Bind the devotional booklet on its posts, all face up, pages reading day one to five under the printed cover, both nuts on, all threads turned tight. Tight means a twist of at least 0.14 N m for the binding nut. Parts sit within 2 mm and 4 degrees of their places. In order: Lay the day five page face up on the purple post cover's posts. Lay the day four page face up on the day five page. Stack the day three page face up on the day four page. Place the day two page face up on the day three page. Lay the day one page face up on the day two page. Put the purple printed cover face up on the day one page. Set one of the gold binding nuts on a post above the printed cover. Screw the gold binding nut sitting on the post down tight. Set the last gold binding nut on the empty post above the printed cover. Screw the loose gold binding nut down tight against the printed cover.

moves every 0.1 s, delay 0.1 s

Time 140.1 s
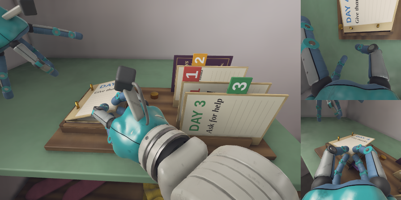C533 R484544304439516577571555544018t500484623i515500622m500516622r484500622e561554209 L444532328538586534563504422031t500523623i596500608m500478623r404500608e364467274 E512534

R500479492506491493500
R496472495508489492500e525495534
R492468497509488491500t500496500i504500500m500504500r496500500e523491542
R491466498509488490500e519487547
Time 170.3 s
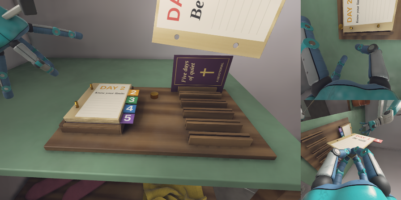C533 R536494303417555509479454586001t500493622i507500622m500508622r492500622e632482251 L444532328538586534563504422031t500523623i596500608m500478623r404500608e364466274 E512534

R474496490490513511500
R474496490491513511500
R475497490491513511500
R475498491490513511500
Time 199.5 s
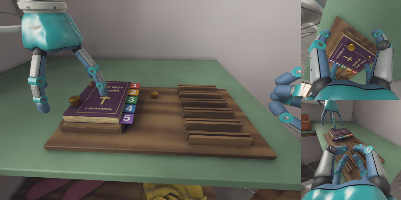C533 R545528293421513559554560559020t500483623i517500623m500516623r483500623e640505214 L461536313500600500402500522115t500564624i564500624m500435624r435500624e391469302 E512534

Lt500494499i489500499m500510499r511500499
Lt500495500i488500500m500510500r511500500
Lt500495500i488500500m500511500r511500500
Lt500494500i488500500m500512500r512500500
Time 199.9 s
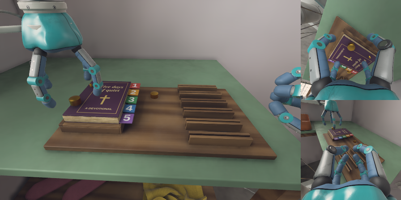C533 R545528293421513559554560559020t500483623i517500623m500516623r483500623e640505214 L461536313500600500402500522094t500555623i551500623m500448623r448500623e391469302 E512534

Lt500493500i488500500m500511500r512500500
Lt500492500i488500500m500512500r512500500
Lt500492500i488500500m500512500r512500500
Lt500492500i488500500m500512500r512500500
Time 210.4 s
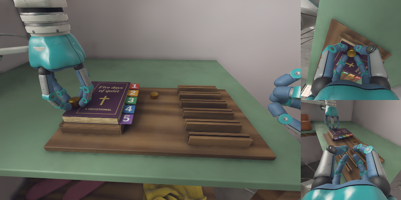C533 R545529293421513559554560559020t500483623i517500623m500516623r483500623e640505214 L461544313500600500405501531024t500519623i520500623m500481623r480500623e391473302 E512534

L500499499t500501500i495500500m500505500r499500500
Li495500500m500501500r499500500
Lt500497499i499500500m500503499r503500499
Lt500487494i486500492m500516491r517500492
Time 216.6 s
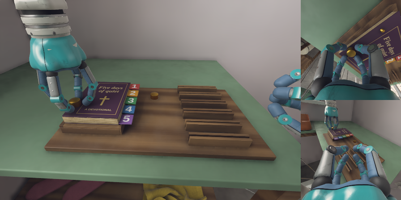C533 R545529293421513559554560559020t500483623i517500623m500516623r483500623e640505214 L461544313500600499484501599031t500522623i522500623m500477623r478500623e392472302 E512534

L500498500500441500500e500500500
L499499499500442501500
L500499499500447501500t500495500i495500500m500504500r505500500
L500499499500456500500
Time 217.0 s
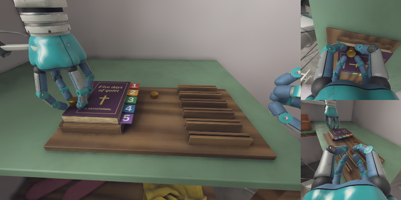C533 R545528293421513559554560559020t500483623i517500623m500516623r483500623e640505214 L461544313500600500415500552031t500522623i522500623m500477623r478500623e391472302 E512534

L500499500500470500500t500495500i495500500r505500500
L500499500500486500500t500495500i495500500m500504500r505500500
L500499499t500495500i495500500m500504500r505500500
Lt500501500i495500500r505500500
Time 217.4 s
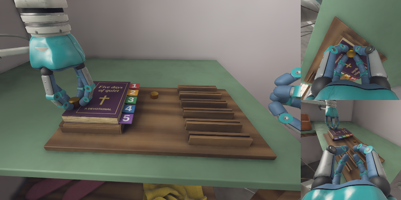C533 R545528293421513559554560559020t500483623i517500623m500516623r483500623e640505214 L461544313500600500402500518021t500516624i516500623m500482623r483500623e391473302 E512534

Li500500499m500504500r500500499
L500499499500508500500t500497499i497500499m500501500r503500499
L500499499500522500500t500488495i484500492m500513494r516500492
L500499499500537500500t500479489i473500483m500524484r528500483
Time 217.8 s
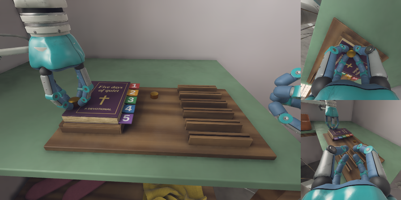C533 R545528293421513559554560559020t500483623i517500623m500516623r483500623e640505214 L461544313500600500404500527019t500516623i515500623m500484623r483500624e391473302 E512534

L500498499500549500500t500475484i466500474m500532476r535500474e502495501
L500498499500556499500i467500475
L501498499500559499500m500530477
L500498499500559500500
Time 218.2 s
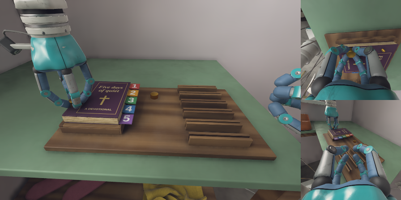C533 R545529293421513559554560559020t500483623i517500623m500516623r483500623e640505214 L461544313500600500447500585015t500514623i513500623m500486622r485500623e391472302 E512534

L500498499500559500500e502495501
L500498499500558499500
L500498498500558499500
L500498498500559500500t500479486i470499478m500527481r531499478
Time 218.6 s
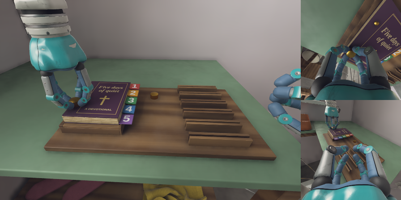C533 R545529293421513559554560559020t500483623i517500623m500516623r483500623e640505214 L461544313500600500531500595015t500514623i513500623m500486622r485500623e392471302 E512534

L500498498500559500500t500478485i469499477m500528480r532499476e502495501
L500498498500559500500t500477484i468499475m500530478r533499474
L500498498500559500500i468499475
L499498498500559500500i468499475r533499475
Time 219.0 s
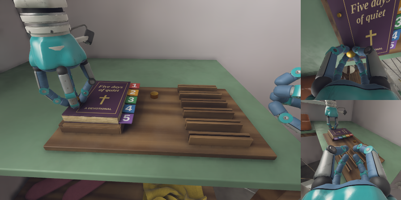C533 R545528293421513559554560559020t500483623i517500623m500516623r483500623e640505214 L461544313500600500593500536014t500514623i514500623m500486622r485500623e392469302 E512534

L499498498500558500500
L499498498500558500500e500495500
L499498498500559500500
L499499498500559500500
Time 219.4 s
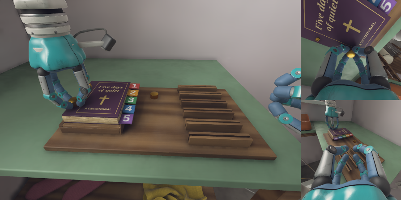C533 R545529293421513559554560559020t500483623i517500623m500516623r483500623e640505214 L461544313500600500588500452014t500514623i514500623m500486622r485500623e392469302 E512534

L499499498500559500500
L499498499500558500500
L499498499500558500500e502495501
L499498499500559500500i468499475r533499475
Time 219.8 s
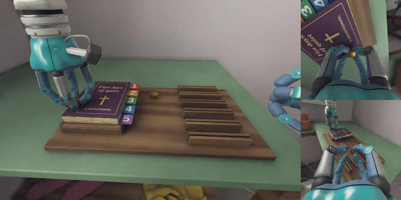C533 R545529293421513559554560559020t500483623i517500623m500516623r483500623e640505214 L461544313501600500530500405014t500514623i514500623m500486622r485500623e393468302 E512534

L499498499500559500500t500479487i470499478m500527481r531499478
L499498499500558500500t500480488i471498480m500526483r529498480
L500498499500558500500t500482490i474498483m500523486r527498483
L500499499500554500500t500491496i486499493m500513494r515499493e503496501
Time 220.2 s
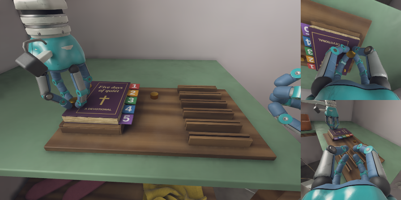C533 R545529293421513559554560559020t500483623i517500623m500516623r483500623e640505214 L461544313500600499437500422015t500514623i514500623m500485622r485500623e393467303 E512534

L500499499500544500500t500500499i499500500m500501500r501500500
L500498499t500501500i501500500m500499500r499500500
L500498499500492500500t500502499i502500499m500498499r498500499
L500499499500467500500t500503499i503500499m500497499r498500499
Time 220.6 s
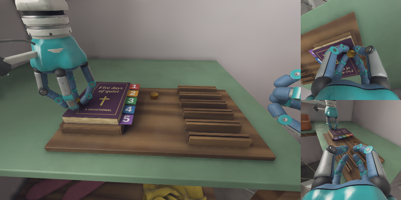C533 R545529293421513559554560559020t500483623i517500623m500516623r483500623e640505214 L461544313500600499408500460019t500516623i515500624m500484623r483500624e394466303 E512534

L499499499501451500500t500505499i507500499m500494499r495500499
L499499500501444500500t500505500i506500500m500494500r494500499
L500498500500442500500m500497501r496500500e499500501
L500498500500441500500m500499501
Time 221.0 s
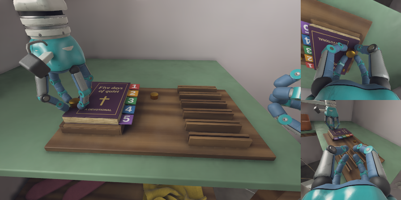C533 R545529293421513559554560559020t500483623i517500623m500516623r483500623e640505214 L461545313500600500459500409030t500522623i521500623m500478622r478500623e393467303 E512534

L500499499500441500500
L500499499500441500500
L500499499500442500500e499500500
L500499499500442500500
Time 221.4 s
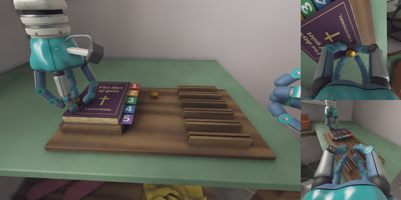C533 R545529293421513559554560559020t500483623i517500623m500516623r483500623e640505214 L461544313500600500544500410031t500522623i522500623m500478623r477500623e393468303 E512534

L500498500500441500500m500499500
L500499500500441500500
L500499499500442501500
L500498499500442500500e501502500
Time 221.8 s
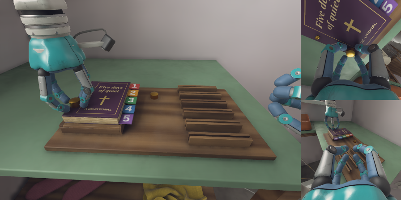C533 R545529293421513559554560559020t500483623i517500623m500516623r483500623e640505214 L461544313500600500597500476031t500522623i522500623m500477623r477500623e392469303 E512534

L500499500500441500500
L499499500500441500500
L500499499500442500500e500501500
L500498499500442501500
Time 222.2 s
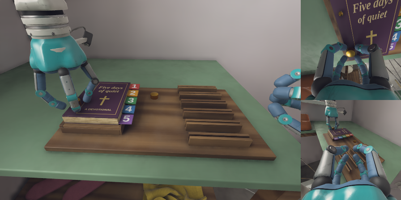C533 R545529293421513559554560559020t500483623i517500623m500516623r483500623e640505214 L461544313500600500580500559032t500522623i522500623m500477623r477500623e392470302 E512534

L500498499500441501500
L500499499500441500500
L500499500500442500500e500501500
L500499500500442500500
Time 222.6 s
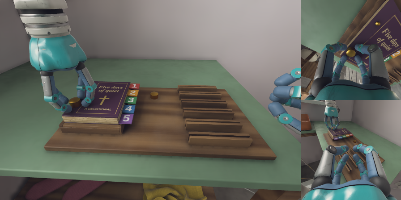C533 R545529293421513559554560559020t500483623i517500623m500516623r483500623e640505214 L461544313500600500506500600032t500522623i522500623m500477623r477500623e392471302 E512534

L500499500500441500500
L499499499500441501500
L500499499500442501500
L501499499500447500500t500496500i496500500m500504500r505500500e500502500
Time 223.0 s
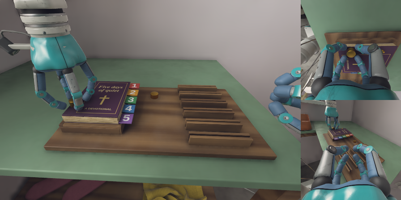C533 R545528293421513559554560559020t500483623i517500623m500516623r483500623e640505214 L461544313500600500427500568032t500522623i522500623m500477623r477500623e391472302 E512534

L500499499500456500500
L499498499500470500500t500496500i496500500m500505500r505500500
L500499499500486500500t500496500i496500500m500505500r505500500
L500499500t500496500i496500500m500505500r505500500
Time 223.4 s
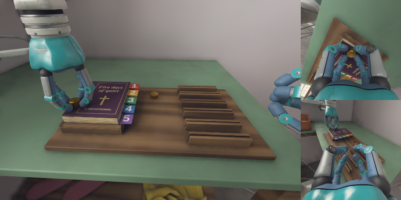C533 R545529293421513559554560559020t500483623i517500623m500516623r483500623e640505214 L461544313500600500402500519023t500518623i518500623m500481623r481500623e391473302 E512534

Lt500496500i495500500m500505500r501500500
Lt500501500i495500500m500505500
L500498499500508500500t500496498i494500497m500507497r509500496
L500499499500522500500t500487493i482500490m500519489r522500489
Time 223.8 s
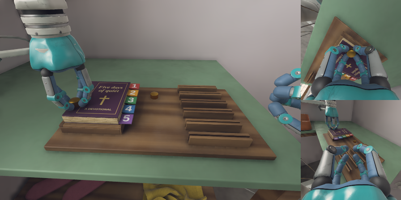C533 R545529293421513559554560559020t500483623i517500623m500516623r483500623e640505214 L461544313500600500402500519019t500517623i515500624m500485624r482500624e391473302 E512534

L500499500500537500500t500482490i477500485m500524484r527500484
L500498500500550500500
L500498499500556500500r524500485e501494501
L500498499500558499500
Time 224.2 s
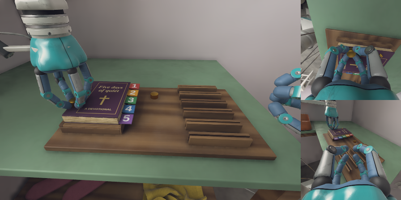C533 R545529293421513559554560559020t500483623i517500623m500516623r483500623e640505214 L461544313500600499430500572015t500515622i514500623m500486623r485500623e392473302 E512534

L500498499500559499500m500522486
L500498499500559500500
L500498499500559500500e502496501
L500498499500558499500
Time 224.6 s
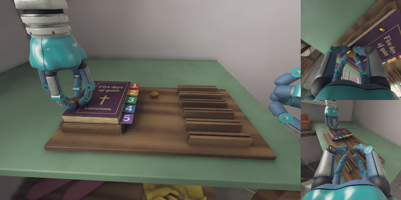C533 R545528293421513559554560559020t500483623i517500623m500516623r483500623e640505214 L461544313500600499511501599015t500515622i514500623m500486623r485500623e392472302 E512534

L500499499500558499500
L500499499501559500500e502496501
L500499499501559500500t500483490i476501484m500523484r525501484
L500498499500559500500t500484491i478501486m500522486r524501486
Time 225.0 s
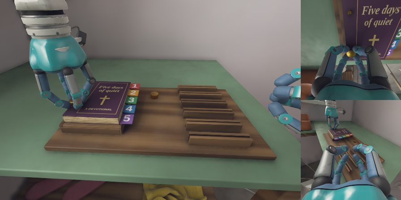C533 R545529293421513559554560559020t500483623i517500623m500516623r483500623e640505214 L461544313500600500583500556015t500515622i514500623m500486623r485500623e392470302 E512534

L500498499500559500500i478501486r524501486
L500498499500559500500t500481489i475501482m500525483r527501482
L500498498500558500500t500483490i476501484m500523485r525501484e502495501
L500498498500558500500t500482489i475501483m500525483r526501483
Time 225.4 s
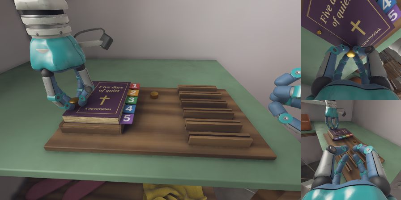C533 R545528293421513559554560559020t500483623i517500623m500516623r483500623e640505214 L461544313500600500596500472015t500515622i514500622m500486622r485500623e393469303 E512534

L499498498500559500500t500480487i472501480m500528480r529501480
L499498498499559500500t500478486i469501477m500530477r532501477
L499498498499559500500i469501477r531501477e501496500
L499498498500558500500i469501477r531501477
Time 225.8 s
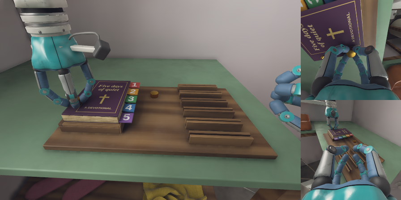C533 R545528293421513559554560559020t500483623i517500623m500516623r483500623e640505214 L461544313500600500540500408015t500515622i514500622m500486622r486500623e393467303 E512534

L499498498500558499500i469501477r531501477
L500498498500559500500
L500498498500559500500e502495500
L500498498500559500500
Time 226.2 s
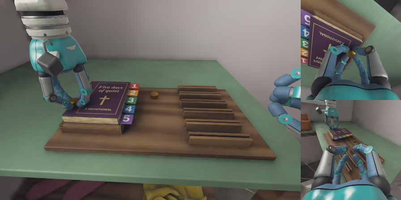C533 R545529293421513559554560559020t500483623i517500623m500516623r483500623e640505214 L461545313500600500455500411015t500514622i514500622m500486622r485500623e393467303 E512534

L499498499500553500500t500488494i483501490m500517490r518501490
L499498499500544500500t500499500i499500500m500501500r501500500
Lt500501500i501500500m500499500r499500500
L500498499499492500500t500502500i502500500m500498500r498500500
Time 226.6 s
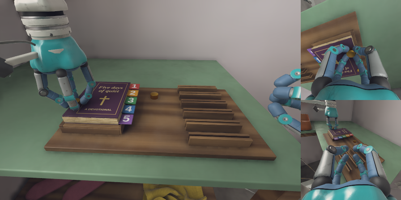C533 R545529293421513559554560559020t500483623i517500623m500516623r483500623e640505214 L461545313500600500409500458017t500515623i515500623m500485623r485500623e394466303 E512534

L500499499499466500500t500503499i503500499m500497499r497500499
L500499499500451500500t500505499i506500499m500495499r495500499
L500499499501444500500t500505500i505500500m500495500r494500500e500501501
L500499500500442500500t500503501i504500501r496500501
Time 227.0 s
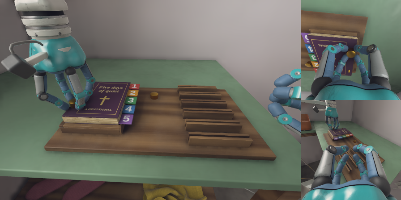C533 R545529293421513559554560559020t500483623i517500623m500516623r483500623e640505214 L461545313500600499432500427024t500519622i518500622m500482622r481500623e393467303 E512534

L500498500500441500500
L499498499500441500500
L499499499500441500500i501500500e500500500
L500499500500442500500
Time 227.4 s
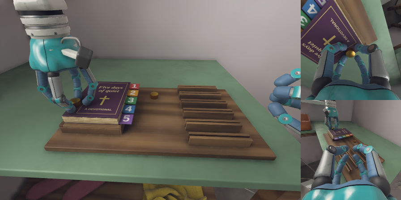C533 R545529293421513559554560559020t500483623i517500623m500516623r483500623e640505214 L461544313500600500523500403030t500522623i522500623m500478623r477500624e393468303 E512534

L501499500500442500500
L500499499500441500500
L500499499500441501500
L500499499500442501500r501500499e502501501
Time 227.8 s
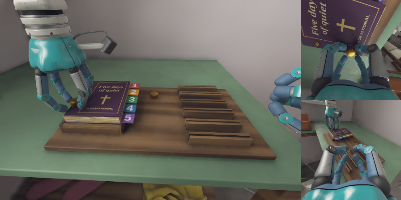C533 R545528293421513559554560559020t500483623i517500623m500516623r483500623e640505214 L460544313500600500590500456030t500522623i522500623m500478623r476500624e393468303 E512534

L504498498500442499500r502500499
L503499500500441500500
L500499500500441500500
L499499500500441500500e501501500
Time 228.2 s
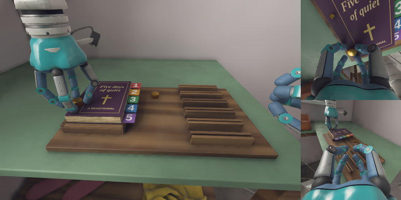C533 R545529293421513559554560559020t500483623i517500623m500516623r483500623e640505214 L461544313500600499592500540031t500522623i522500623m500478623r477500623e392469302 E511534

L500499499500441501500
L500499500500441501500
L499499499500442500500
L499499499500441500500
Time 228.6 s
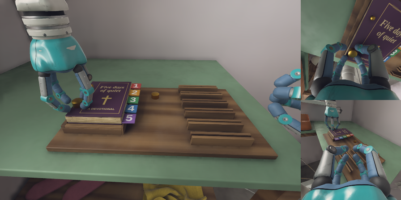C533 R545529293421513559554560559020t500483623i517500623m500516623r483500623e640505214 L461545313500600499538501592030t500522623i522500623m500478623r477500623e392471302 E512534

L500499499500441501500e499503500
L500499500500442501500
L500499500500442500500
L500499499500441500500e500500500
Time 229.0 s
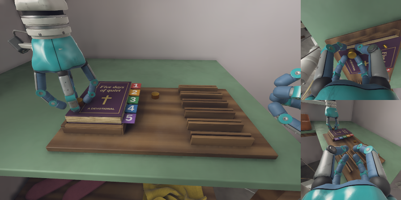C533 R545529293421513559554560559020t500483623i517500623m500516623r483500623e640505214 L461544313500600500444500583030t500522623i522500623m500478623r477500623e392472302 E512534

L500499499500446500500t500495500i496500500m500504500r505500500
L500499500500456501500
L499499499500471501500t500495500i495500500m500504500r505500500
L499499499500487500500t500495500i495500500m500499500r505500500
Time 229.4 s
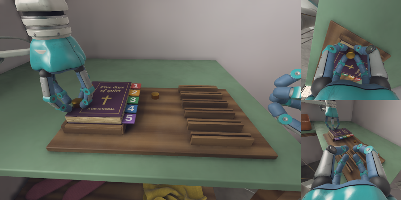C533 R545529293421513559554560559020t500483623i517500623m500516623r483500623e640505214 L461545313500600500403500525024t500518623i519500623m500480623r481500623e391473302 E512534

Lt500495500i495500500m500499500r501500500
Lt500495500i495500500
L500499499500500500500t500495500i495500500m500501500r499500500
Lt500495500i495500500
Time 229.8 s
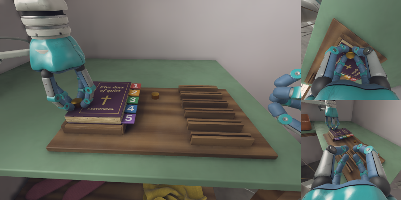C533 R545529293421513559554560559020t500483623i517500623m500516623r483500623e640505214 L461545313500600500402500519020t500513623i515500623m500479623r482500623e391474302 E512534

Lt500500499i497500500
L500499500500508500500t500490494i487500492m500515493r516500493
L500499501500522500500t500481487i475500482m500527484r528500483
L500499501500536500500r527500483
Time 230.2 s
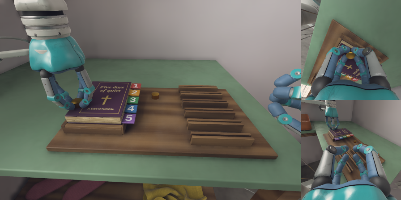C533 R545529293421513559554560559020t500483623i517500623m500516623r483500623e640505214 L461545313500600500404500528016t500510623i511500623m500481623r483500623e391474302 E512534

L501498500500549499500t500485490i478500485m500524486r525500485
L501498500500556499500t500485491i479500486
L501498500500558500500m500525486e504495502
L501499499500559500500t500485490i478500485
